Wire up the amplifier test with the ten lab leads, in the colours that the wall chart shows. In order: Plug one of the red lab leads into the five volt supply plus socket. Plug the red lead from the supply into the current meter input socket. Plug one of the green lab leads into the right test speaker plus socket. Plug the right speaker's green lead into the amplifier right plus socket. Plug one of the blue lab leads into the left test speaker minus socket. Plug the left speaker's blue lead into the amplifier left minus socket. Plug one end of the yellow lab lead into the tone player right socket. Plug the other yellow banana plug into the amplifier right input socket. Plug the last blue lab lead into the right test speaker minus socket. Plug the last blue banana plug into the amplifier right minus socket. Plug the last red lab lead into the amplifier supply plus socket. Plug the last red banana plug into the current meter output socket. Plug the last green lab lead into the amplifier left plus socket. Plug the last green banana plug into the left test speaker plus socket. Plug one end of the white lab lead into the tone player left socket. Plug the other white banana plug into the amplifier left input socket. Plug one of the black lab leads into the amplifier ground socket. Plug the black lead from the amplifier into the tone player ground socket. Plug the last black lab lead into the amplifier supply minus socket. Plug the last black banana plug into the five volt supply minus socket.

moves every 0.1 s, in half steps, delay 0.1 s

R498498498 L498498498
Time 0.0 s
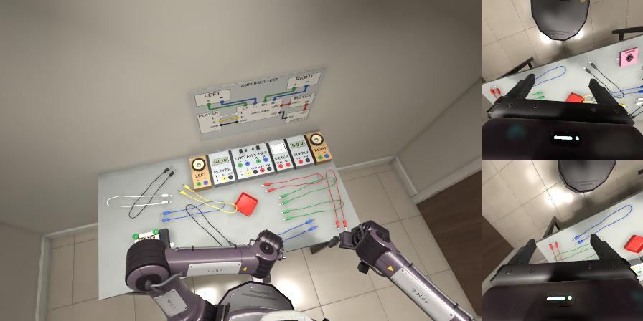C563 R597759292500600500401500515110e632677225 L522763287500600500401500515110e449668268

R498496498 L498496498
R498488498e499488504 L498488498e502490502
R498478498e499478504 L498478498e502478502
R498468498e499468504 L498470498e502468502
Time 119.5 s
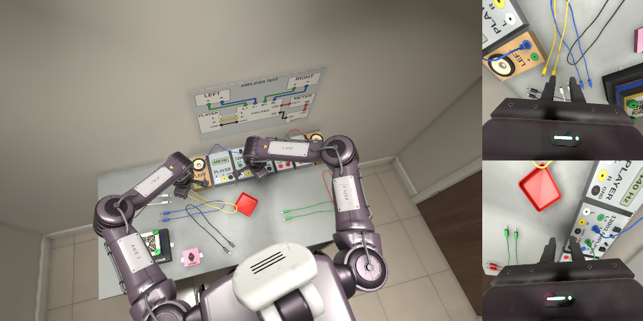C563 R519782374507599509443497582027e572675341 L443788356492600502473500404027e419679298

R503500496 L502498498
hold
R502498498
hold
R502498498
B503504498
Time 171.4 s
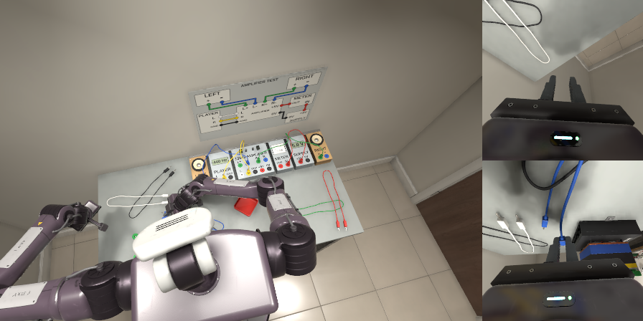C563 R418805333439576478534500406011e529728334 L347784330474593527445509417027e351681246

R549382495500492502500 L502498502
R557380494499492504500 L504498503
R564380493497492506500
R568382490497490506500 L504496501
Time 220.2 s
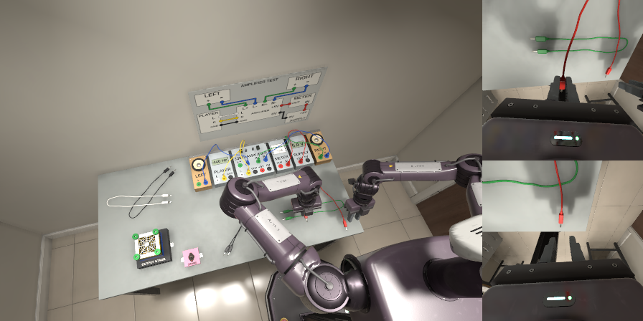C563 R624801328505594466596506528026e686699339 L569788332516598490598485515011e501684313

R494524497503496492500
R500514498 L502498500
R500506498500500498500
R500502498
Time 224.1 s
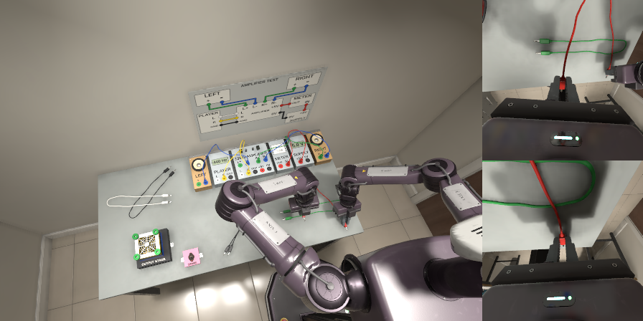C563 R622818328513588454596500528011e665709341 L567787333517598492598485514011e497682310

R496472512515500508500 L477488521514502498500
R491462521522500513500 L468482527521502497500
R485448532527498520500 L456474538529502496500
R477436545531494525500 L446468551535502493500
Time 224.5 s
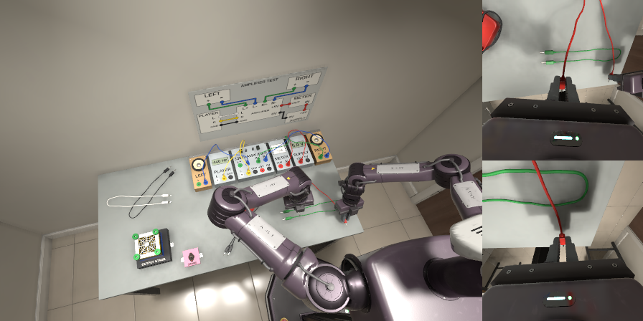C563 R620811333506594466596504529011e672704342 L561784338519598503598481511011e493680305

R471432556534492527500 L437464557538502492500e449486422
R466428568538492528500 L432462561540502490500e452490414
R464426578539492526500 L432460563542502492500
R461426583539492524500 L430460562541502496500
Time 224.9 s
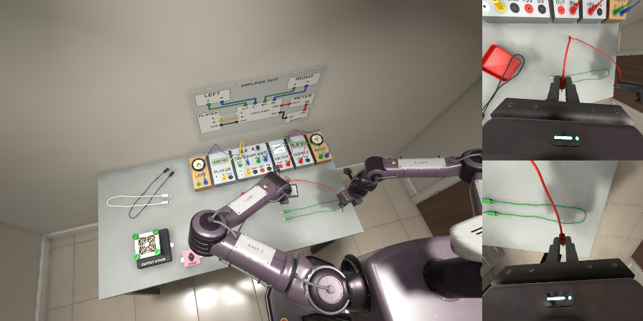C563 R613796347488599493592514537011e686694341 L547776352526592531596472502011e481678287

R461428587541490522500e523466495 L428458562540500500500
R458428591543492521500e514466498 L428458562542498506500
R458428593544494519500 L428458562541496512500
R458428593544494519500 L426460560540496514500
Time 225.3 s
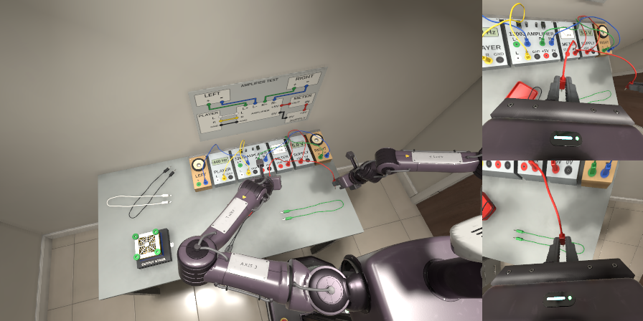C563 R604780367472593522587515548011e692686340 L531767366524578558597475494011e475678271

R458428593544494517500 L426458560540494518500
R460428591544496515500 L429458558539492520500
R461428587544496515500 L431456554540492518500
R466432576542498514500 L438460549536494516500
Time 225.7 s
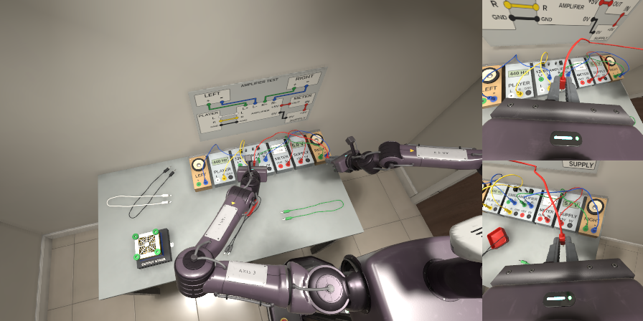C563 R595764388461577550583507555011e693683340 L514758380511560579599490493011e474680265

R472440563538500516500e498498502 L447464541532494513500
R479454545532500515500e496500501 L461470531529496508500
R487466530525502512500e498504502 L475480520521498505500
R493478519517502509500e493502503 L486486514514498502500
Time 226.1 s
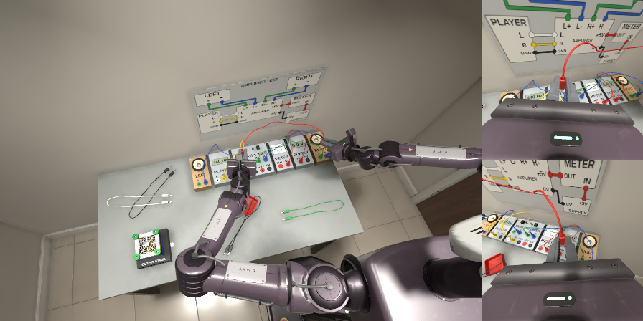C563 R589752401454557568583500556011e693682340 L503751389504540591600499496011e475681265

R497486510509502505500e493502503 L493490507
R500492502505500505500
hold
R502500498500500500500 L502498498
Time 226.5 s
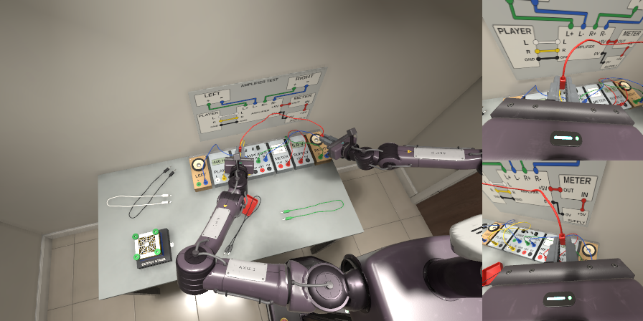C563 R588750403452550572583500555011e692683340 L501750391504537593600500496011e475682266

R502498498
hold
hold
hold
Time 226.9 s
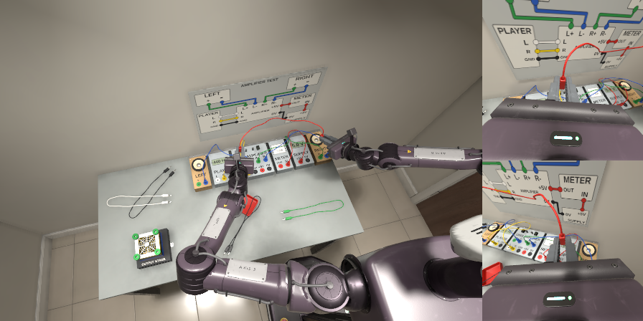C563 R587749403452551572583500555011e692683340 L501750391504537593600499496011e475682267

hold
hold
hold
hold
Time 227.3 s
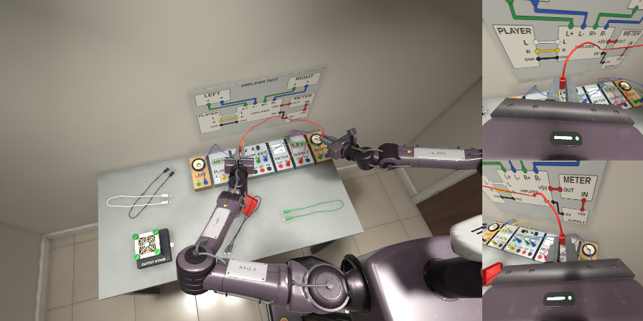C563 R587749403452551572583500555011e692683340 L501750391504537593600500496011e475682267

hold
hold
R499498510 L502502514
R494500527 L499510536
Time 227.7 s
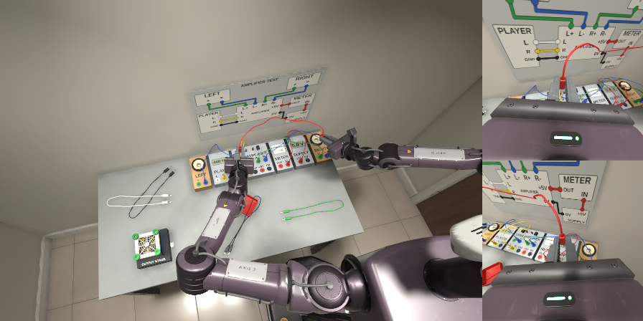C563 R587749404452551572583500555011e692683340 L501750391503537593600499496011e475682267

R487502549 L498520564500498500500
R482504568500502500500 L499528587e528514595
R474508589 L505538604500496500500e544522612
R467514600 L515544603500494502500
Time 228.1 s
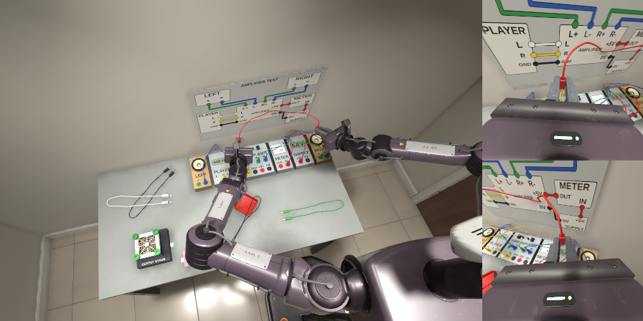C563 R584750417453551572584500555011e686684342 L500756407503537593600499497011e479684281

R464528594500502500500 L542552559500494502500
R467544574502504500500 L564554504500492500500
R477550529502504500500 L573546446500492500500
R490550486502504500500 L573540406500494500500
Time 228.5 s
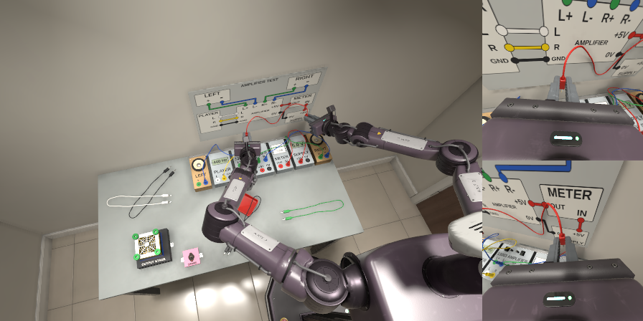C563 R576759436454551573585500553011e668690346 L511768417498537593600500502011e488692297

R501550456 L569542391502496500500
R504554434500502500500 L566548397502496500500
R510558423e511524494 L553562419500496500500
R511554417500502502500e513522494 L541576445500496500500
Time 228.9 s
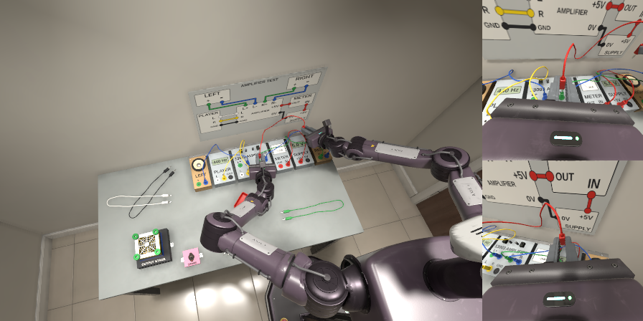C563 R575771425456551574586500551011e667697345 L524778394494537593600500506011e487697292

R512544423 L525574480500496502500
R510530435500502500500 L513564506500496502500
R509518453 L504546517
R505510468 L500530514500498500500
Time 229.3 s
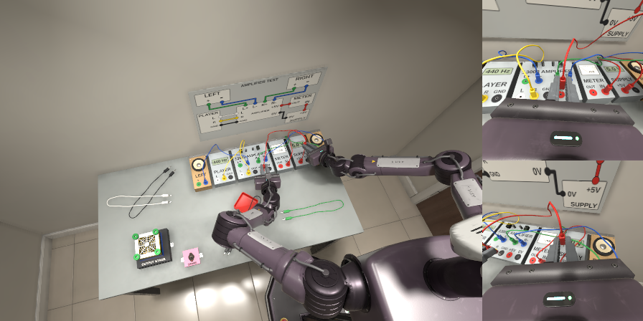C563 R577779411457551575587500550011e671700343 L529792391492537593600500509011e494708296

R502504484 L499516508
R503502490 L501508504
hold
R502498498
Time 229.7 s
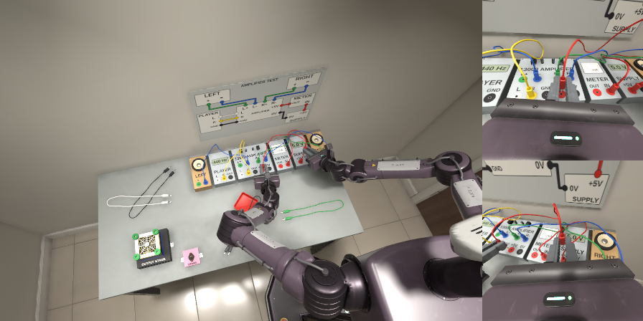C563 R577781407457551575587500550011e672701343 L528798394491537592600500510011e497711298

L502498498
hold
hold
hold
